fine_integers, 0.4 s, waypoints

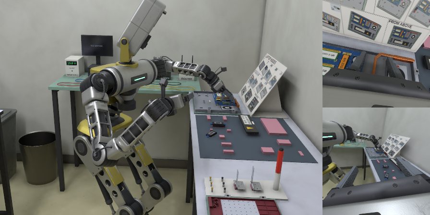R 367 -81 1008, -22 97 -8, 90 23 36, 110. L 321 561 858, 64 40 -65, 53 -85 -1, 59. Base. Camera 1055 -1197 1415, -54 78 -32, 82 57 2
36686,-8060,100839,-8586,-16118,-12729,11000,32140,56133,85831,-25573,-7270,-11743,5913,0,0,0

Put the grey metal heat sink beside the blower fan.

36682,-8065,100835,-8588,-16120,-12729,11000,31744,56604,84636,-25567,-7288,-11742,5521,-1,4,5
